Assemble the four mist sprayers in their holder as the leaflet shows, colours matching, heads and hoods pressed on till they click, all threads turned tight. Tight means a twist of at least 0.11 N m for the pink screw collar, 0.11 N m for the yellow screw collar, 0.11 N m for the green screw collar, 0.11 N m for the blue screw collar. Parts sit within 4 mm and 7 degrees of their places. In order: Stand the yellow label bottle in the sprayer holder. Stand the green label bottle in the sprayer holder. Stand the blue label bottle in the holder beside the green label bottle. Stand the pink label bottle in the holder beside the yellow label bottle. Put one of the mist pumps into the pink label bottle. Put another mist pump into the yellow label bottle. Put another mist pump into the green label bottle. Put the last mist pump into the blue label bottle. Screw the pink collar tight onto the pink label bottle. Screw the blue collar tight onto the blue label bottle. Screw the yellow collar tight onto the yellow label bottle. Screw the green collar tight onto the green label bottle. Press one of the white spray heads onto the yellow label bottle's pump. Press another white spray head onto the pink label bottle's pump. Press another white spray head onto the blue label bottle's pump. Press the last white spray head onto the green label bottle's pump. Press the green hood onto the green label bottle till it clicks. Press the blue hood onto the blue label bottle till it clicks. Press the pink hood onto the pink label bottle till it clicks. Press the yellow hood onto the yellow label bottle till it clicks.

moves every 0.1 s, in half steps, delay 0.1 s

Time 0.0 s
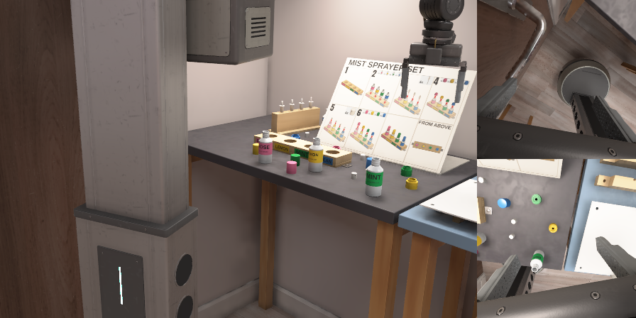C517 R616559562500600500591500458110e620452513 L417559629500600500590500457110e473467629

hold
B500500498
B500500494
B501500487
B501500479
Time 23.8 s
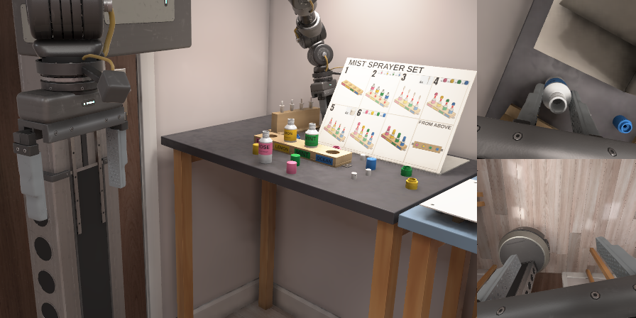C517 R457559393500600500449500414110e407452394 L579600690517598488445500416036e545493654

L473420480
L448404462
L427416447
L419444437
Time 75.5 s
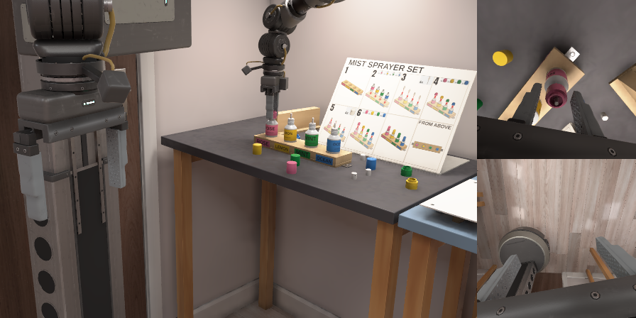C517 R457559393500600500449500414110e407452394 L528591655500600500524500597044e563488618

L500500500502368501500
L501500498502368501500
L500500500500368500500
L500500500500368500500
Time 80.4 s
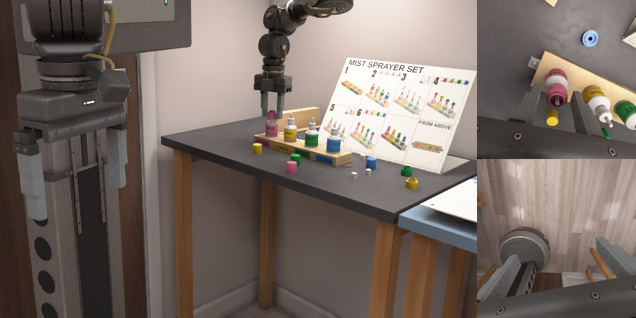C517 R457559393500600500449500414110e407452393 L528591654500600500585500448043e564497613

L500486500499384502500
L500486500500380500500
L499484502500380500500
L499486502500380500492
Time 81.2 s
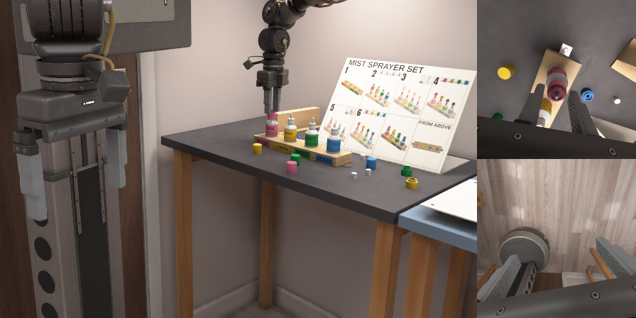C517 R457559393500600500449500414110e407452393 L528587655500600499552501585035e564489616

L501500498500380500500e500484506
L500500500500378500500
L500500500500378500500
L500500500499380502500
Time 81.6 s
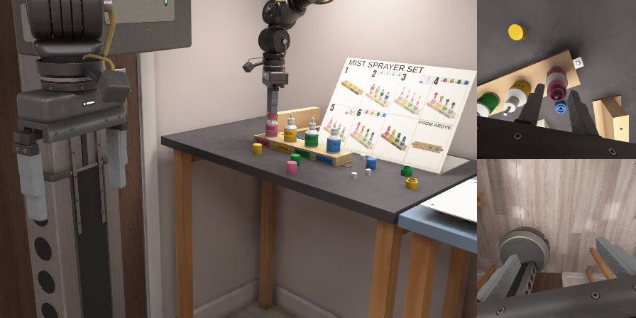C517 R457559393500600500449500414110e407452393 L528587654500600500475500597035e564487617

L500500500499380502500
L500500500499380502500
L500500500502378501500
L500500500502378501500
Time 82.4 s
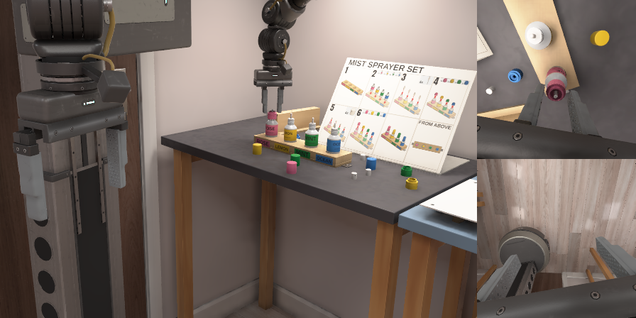C517 R457559393500600500449500414110e407452394 L528587655500600500404500472035e563483619

L499498502500440500500
L499500502500478500500
hold
L501502498500522500500
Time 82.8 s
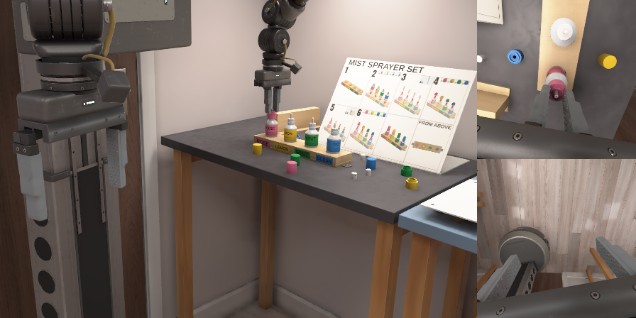C517 R457559393500600500449500414110e407452393 L528587655500600500420500440020e562481621

L500506500500566500500
L500508500500604500500
L500508500500624500500
L500508500501628498500
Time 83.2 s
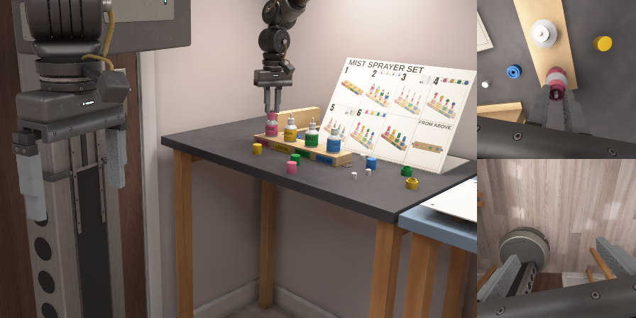C517 R456559393500600500449500414110e407452393 L528587655500600500402500481020e563482620

L500508500500628500500
L500508500500628500500
L500508500500628500500
L500508500498626499500
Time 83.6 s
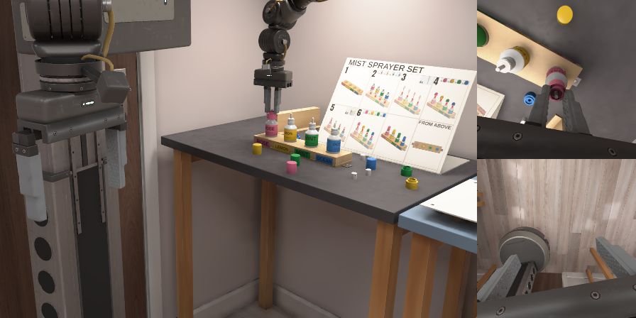C517 R456559393500600500449500414110e407452393 L528587654500600500420500561020e563485617

L500508500498628499500
L502510501498628499500
L500510500500630500500
L500514500500628500500
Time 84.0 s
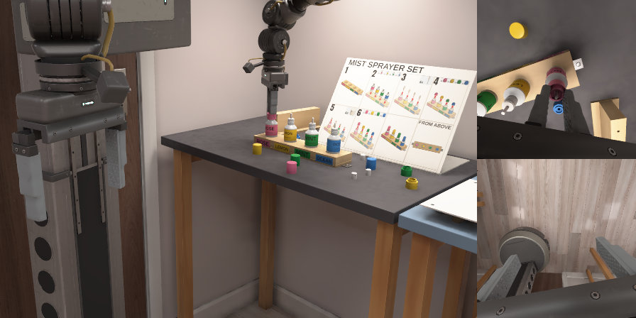C517 R456559393500600500449500414110e407452393 L528587655500600500491500600020e564488616

L500516500500630500500e500518497
L502520501499628502500e498520499
L502524501499630502500e498528496
L502526501499624502500
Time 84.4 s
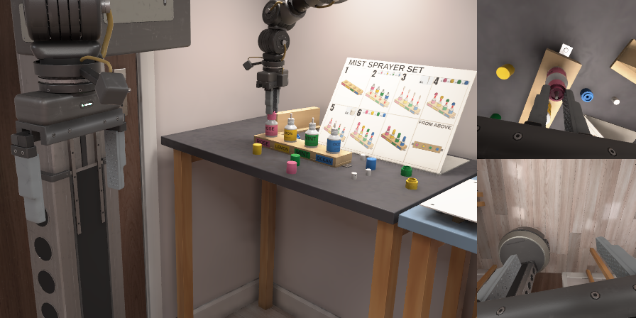C517 R456559392500600500449500414110e407452393 L528588654500600501568499573020e564490615

L502526501500614500500
L502526504499598502500
L502526504499582502500
L502526504499562502500
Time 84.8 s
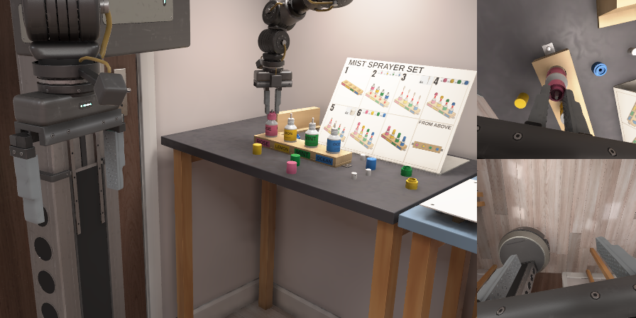C517 R456559392500600500449500414110e407452394 L528588654500600500599500513020e564493614

L502526504499536502500
hold
hold
hold
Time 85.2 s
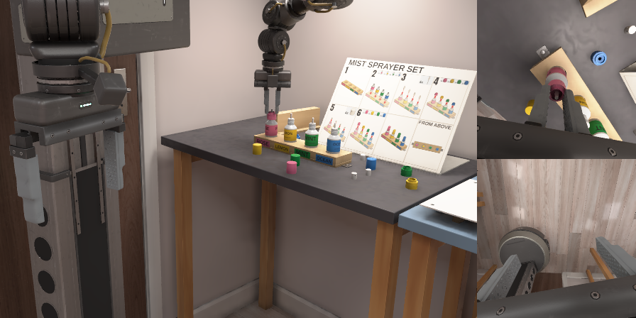C517 R456559392500600500449500414110e407452393 L528588654500600500600500492020e564494613

L502512504
L502502504499502502515e498486509
L500500503e499478510
L502500501e499484507
L498498499e499496502
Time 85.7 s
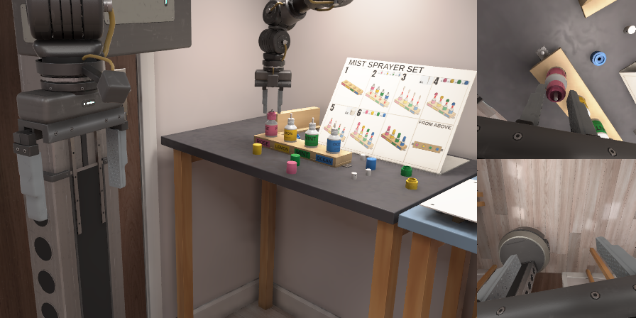C517 R457559393500600500449500414110e407452394 L528588655500600500600500491035e564492614

L500492497e500498497
L500480497
L502468501500496500500
L512458507500480500500e499444507
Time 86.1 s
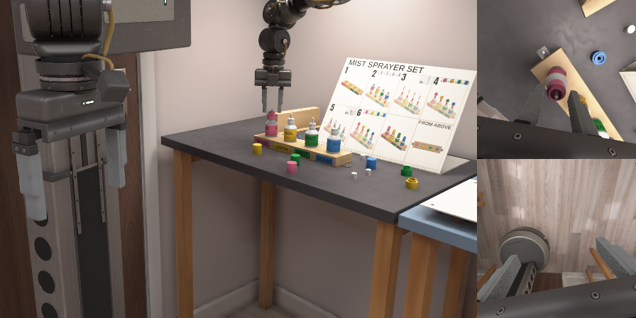C517 R456559393500600500449500414110e407452393 L528586654499600500600501491035e564490614

L526460516500460500508e498434509
L549486526500434500500e498458506
L566518537500410500500e500494503
L573552538500394500500e497512516
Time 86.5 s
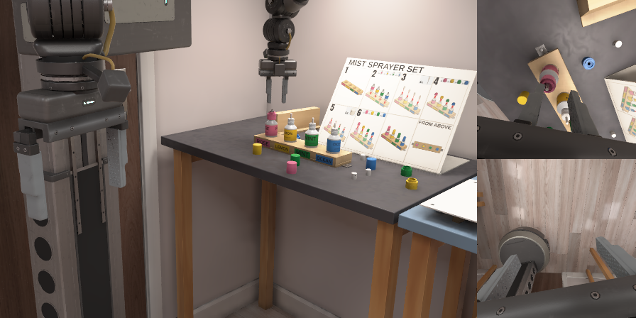C517 R456559393500600500449500414110e407452393 L532580657500600500599500515035e564481615

L568572537500386500500
L556588529500386500500
L539592522502396501500
L522582511502422501500
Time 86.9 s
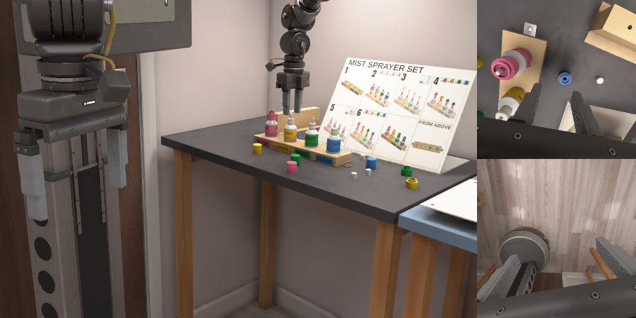C517 R457559393500600500449500414110e407452394 L545592664500600499565501576043e563485619

L510560503501452498500
L503534500501478498500
hold
hold
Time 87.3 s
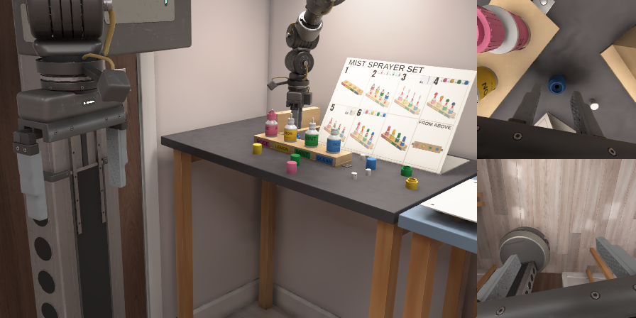C517 R457559393500600500449500414110e407452394 L548604665500600499531501595043e561491624

hold
L499516502
L499532502e497534497
L499542502e496550492
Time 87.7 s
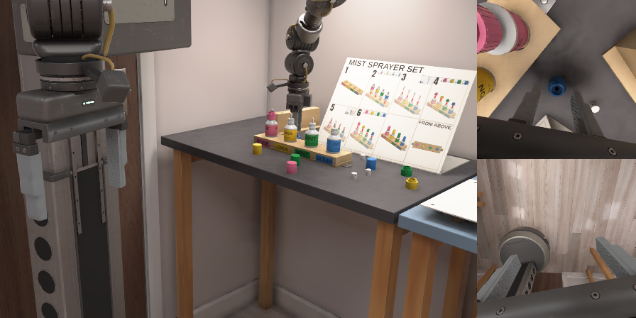C517 R456559393500600500449500414110e407452394 L548606665500600500531500595043e561492624

L500540500500500500460e496558486
L500526500500500500460e498538487
L501510498500500500460
L500500500501500498462
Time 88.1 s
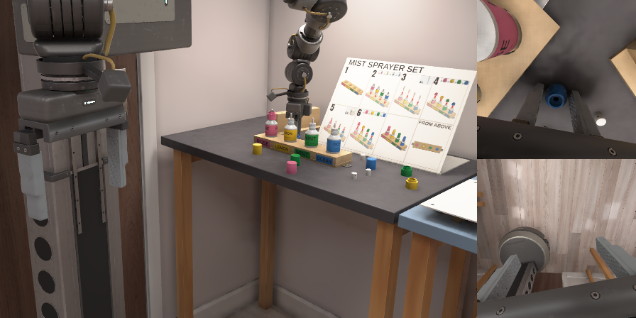C517 R457559393500600500449500414110e407452394 L548613666499600500531500595031e561502622

hold
hold
L500498500
L500486500499496502500e503498490
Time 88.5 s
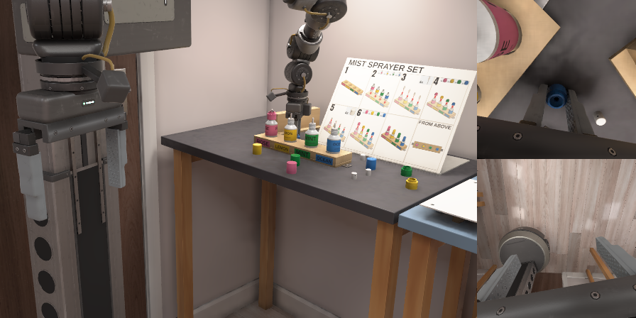C517 R457559393500600500449500414110e407452393 L548613666500600500531500595027e561502622

L500466497499490502500e507492482
L502438488500470500500e513462475
L508416478500448500500
L517402455500422500500
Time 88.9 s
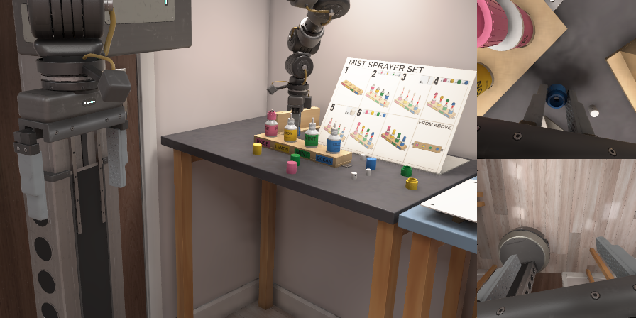C517 R457559393500600500449500414110e407452394 L549605664500600500519500598027e562499619

L525404433499404502500
L534420411499394502500
L538438402499390502500
L542458394500390503500
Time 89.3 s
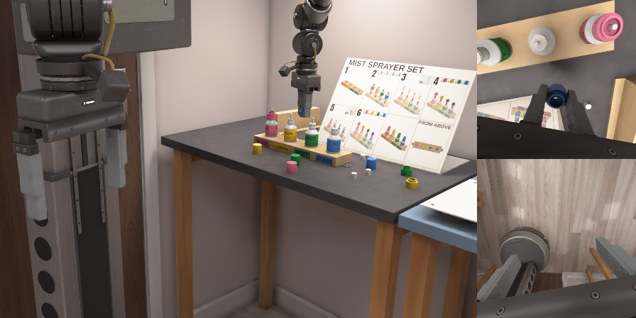C517 R456559393500600500449500414110e407452393 L554588651500600500458500591027e565480609

L543470393502390501500
L544478386500390500500
L545480381500394500500e485446412
L543484387499408502500e484466408
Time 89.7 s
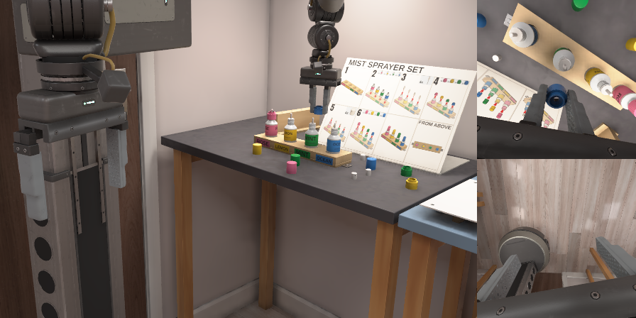C517 R457559393500600500449500414110e407452393 L562582630500600500408500539027e565468591

L540492400499426502500e484498398
L528502427500450500500e488528409
L519510453500472500500
L510510479
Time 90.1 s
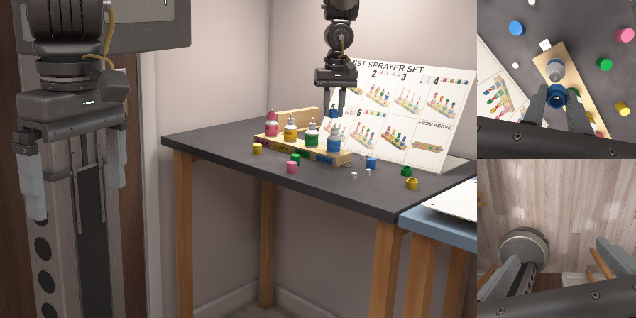C517 R457559393500600500449500414110e407452394 L569581612500600500400500496027e562465572

hold
hold
hold
L500500500500498500500
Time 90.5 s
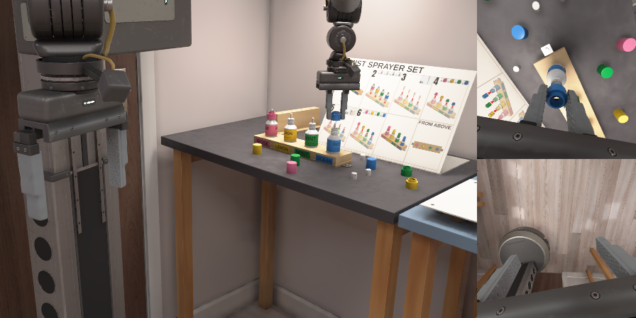C517 R457559393500600500449500414110e407452393 L569582611500600500400500493027e561467569

hold
L500500500
hold
L499508502
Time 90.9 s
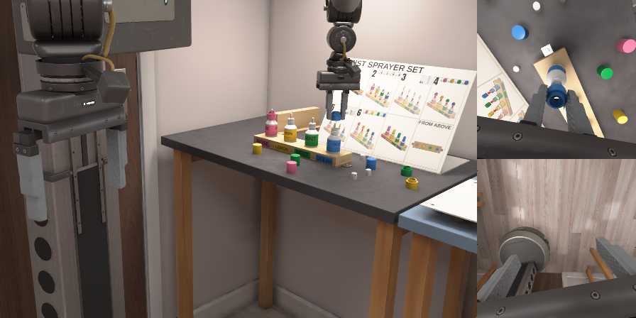C517 R457559393500600500449500414110e407452393 L570582611500600500400500492027e561467570

L499526502e504530498
L499538502e505548494
L500538500e503552490
L501526498e500538487
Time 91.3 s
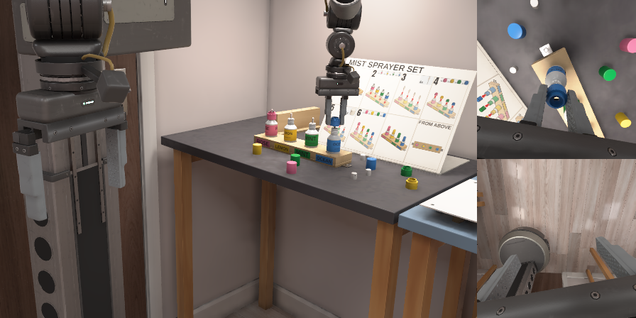C517 R456559393500600500449500414110e407452393 L569587611500600500400500492027e562472569

L500512500
hold
hold
hold
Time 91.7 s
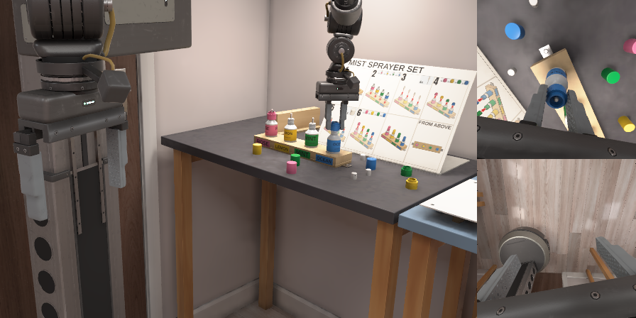C517 R457559393500600500449500414110e407452394 L569589611500600500400500492027e562477567

L500508500500546500500
L500514500500594500500
L500514500500622500500
L500508500500624500500
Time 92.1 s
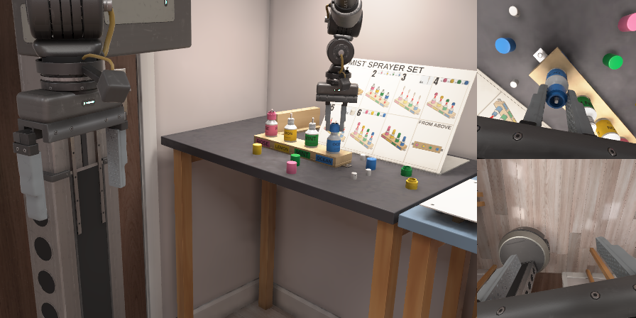C517 R457559393500600500449500414110e407452394 L569590611500600500405500530027e562479566

L500508500500626500500
L502508501500628500500e496528486
L502508501500626500500
L502508501500626500500
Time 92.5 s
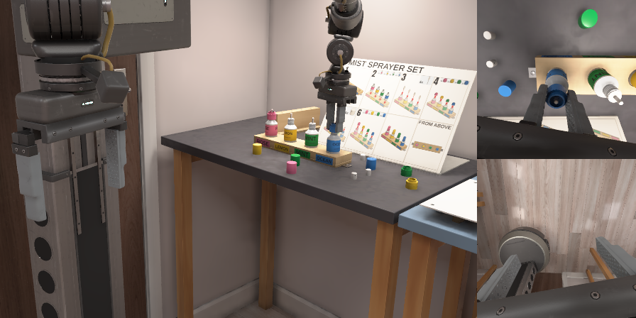C517 R456559393500600500449500414110e407452394 L569590611500600500458500591027e561485563

L502508501498626499500
L502508501500628500500
L500508500500626500500
L500508500501626498500e494528492
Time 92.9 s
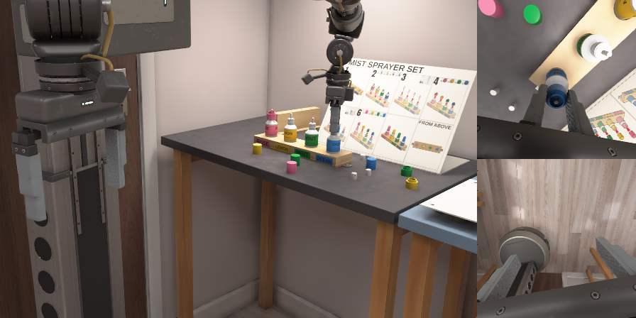C517 R456559393500600500449500414110e407452394 L569590611500600500539500592027e560490560

L500508500498626499500
L502508501498628499500
L502508501500628500500e494526492
L501508498500626500500e498508499
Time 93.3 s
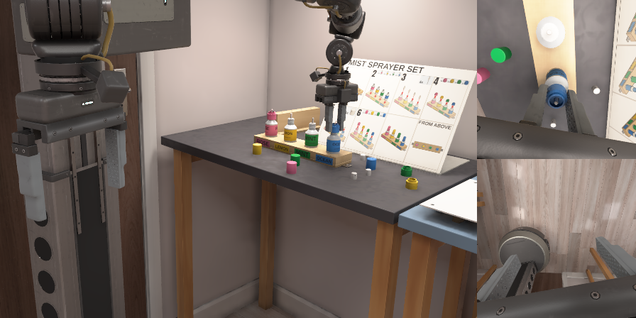C517 R456559393500600500449500414110e407452393 L569591611500600500595500532027e559494558

L501508498500624500500e498506499
L500508500498626499500e502500504
L500508500498628499500e502500504
L500508500498626499500e500504500
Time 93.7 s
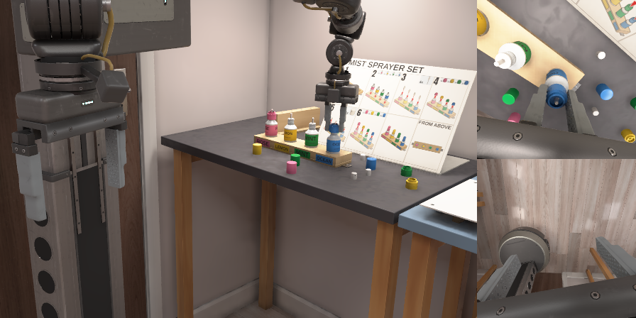C517 R456559393500600500449500414110e407452393 L569591611500600500587500451027e558495558

L500504500500628500500e495520496
L500502500500620500500e500500500
L500502500500580500500
hold
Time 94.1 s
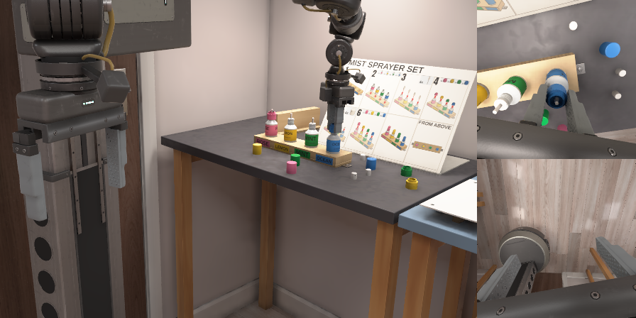C517 R457559393500600500449500414110e407452393 L569591611500600500526500403027e558496557

hold
L500502500500500500500
hold
L500502500500500500516
hold
